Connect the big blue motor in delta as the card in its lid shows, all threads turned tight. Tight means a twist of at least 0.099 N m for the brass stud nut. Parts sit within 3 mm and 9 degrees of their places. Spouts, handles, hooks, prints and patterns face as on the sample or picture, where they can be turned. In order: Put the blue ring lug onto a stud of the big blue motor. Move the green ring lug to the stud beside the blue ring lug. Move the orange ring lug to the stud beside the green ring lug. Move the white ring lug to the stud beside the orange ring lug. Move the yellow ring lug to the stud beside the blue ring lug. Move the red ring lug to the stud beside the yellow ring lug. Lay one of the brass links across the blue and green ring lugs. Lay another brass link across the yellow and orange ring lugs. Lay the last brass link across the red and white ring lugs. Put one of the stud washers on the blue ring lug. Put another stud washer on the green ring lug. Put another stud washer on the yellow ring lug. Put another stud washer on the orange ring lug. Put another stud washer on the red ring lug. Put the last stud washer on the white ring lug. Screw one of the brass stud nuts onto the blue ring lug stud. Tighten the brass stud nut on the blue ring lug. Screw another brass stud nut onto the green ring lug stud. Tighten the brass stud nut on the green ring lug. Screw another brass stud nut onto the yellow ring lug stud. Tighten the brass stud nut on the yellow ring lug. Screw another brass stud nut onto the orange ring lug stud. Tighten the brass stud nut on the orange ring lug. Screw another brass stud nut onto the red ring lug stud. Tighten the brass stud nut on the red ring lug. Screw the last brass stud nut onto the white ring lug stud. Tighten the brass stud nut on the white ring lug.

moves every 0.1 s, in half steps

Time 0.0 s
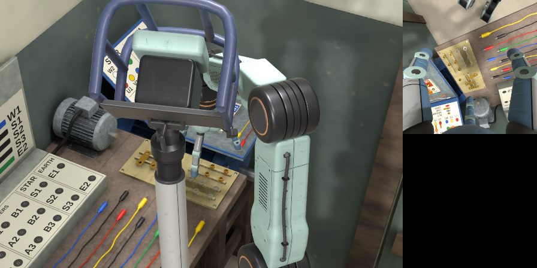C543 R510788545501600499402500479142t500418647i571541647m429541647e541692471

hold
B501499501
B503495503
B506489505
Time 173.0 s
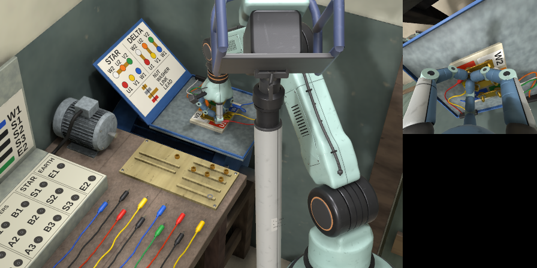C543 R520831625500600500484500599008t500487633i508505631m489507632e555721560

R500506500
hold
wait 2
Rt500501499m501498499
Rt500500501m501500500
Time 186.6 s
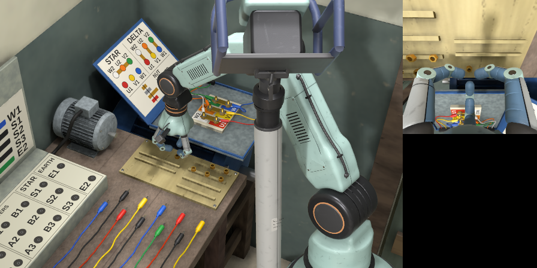C543 R491829587500600500444500583020t500482633i515509632m484509632e545713544

R503508500500486500500
R503510500500480500500
R501510501500476500500
R500510500500474500500
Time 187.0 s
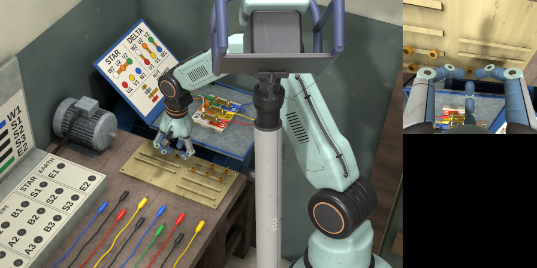C543 R492831587500600500432500573020t500482633i515509632m484509632e545714544

R500510500500472500500
R500510500500476500500
R500510500500484500500
R500510500500492500500
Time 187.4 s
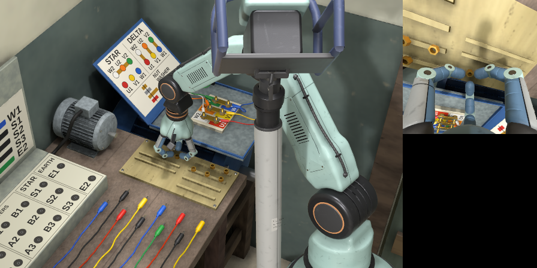C543 R492833587500600500421500562020t500482633i515509632m484509632e544715545

R500510500
R500510500
R500508500
hold
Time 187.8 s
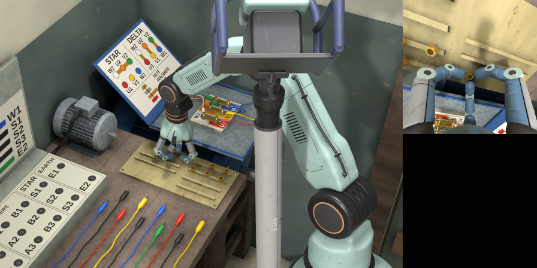C543 R492835587500600500421500561020t500482633i515509632m484509632e543716546

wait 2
Rt500505500i496498500m504498500
hold
Rt500505500i496498500m504498500
Rt500504500i496498500m504497500
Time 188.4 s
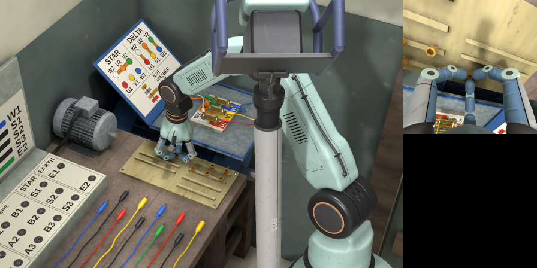C543 R492835587500600500421500561012t500487633i512507632m488507633e543716546

Rt500504500i496498500m504497500
Rt500500499i500499500m501500500
Rt500501498i497498497m503499497
Rt500503497i496497496m505498496
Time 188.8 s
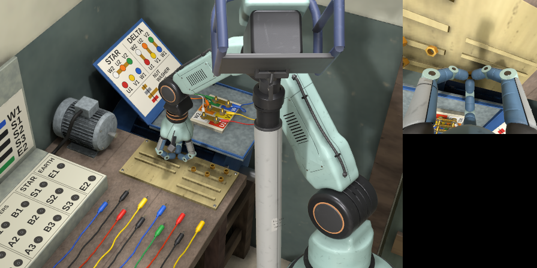C543 R492835587500600500421500561008t500488632i511506632m489506633e544716546

Ri496498497m504498497
Ri495498497m504497497
Rt500504498m505496497
Ri494497496m505496496
Rt500505498i493496496m506496496
R500498500
R500490500
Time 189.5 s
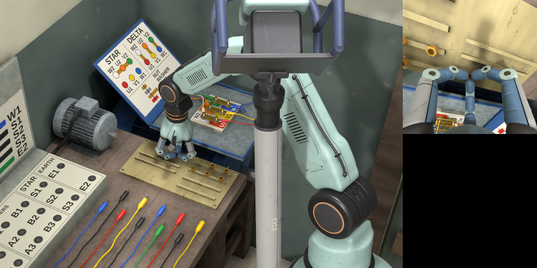C543 R492834587500600499421500561007t500489633i510506632m490506632e544716546

R501482501500494500500
R501474504500486500500
R507468513500478500500
R519460527501470499500
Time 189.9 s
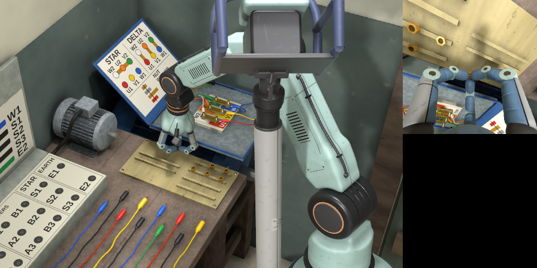C543 R493828589500600500414500551007t500489633i510506633m490506632e546713545

R530460544501468499500
R537464559500466500500
R544472569500464500500
R546480570500466500500
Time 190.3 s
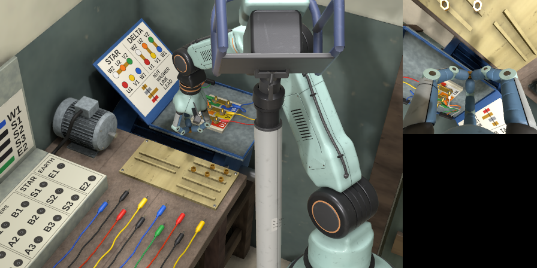C543 R502821602500600500403500526007t500489633i510506633m490506632e551712547

R546484570501466499500
R546490570501466499500
R547494569501466499500
R547498572501464499500
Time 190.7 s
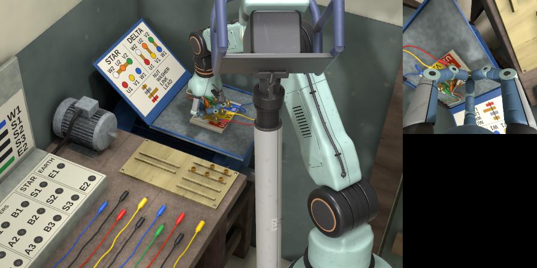C543 R512819618500600500400500500007t500489633i510506633m490506632e554715553

R547500572501464499500
R547504572500466500500
R547508572500466500500
R546512570503464500500
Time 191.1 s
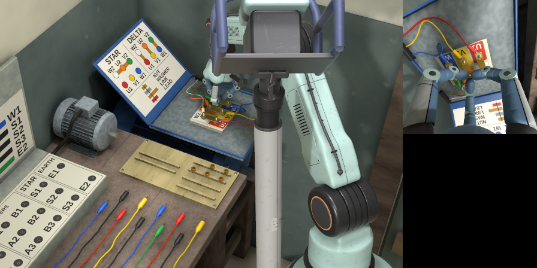C543 R523820634500600499404500473007t500489633i510506633m490506632e557721561

R540518562503464500500
R532522548501466499500
R521524532501466499500t500505496i493496494m506495495
R510524518503466500500
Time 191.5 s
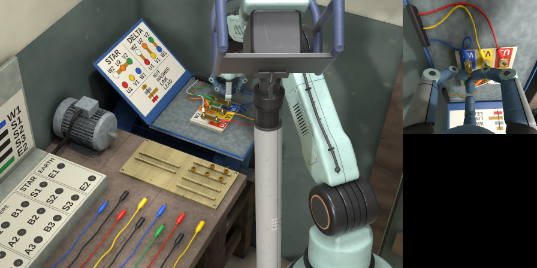C543 R529825643500600500414500449007t500488633i510506632m490506632e558728568

R504520507500468500500
R500512500500474500500
R499508499500484500500
R499504499500494500500
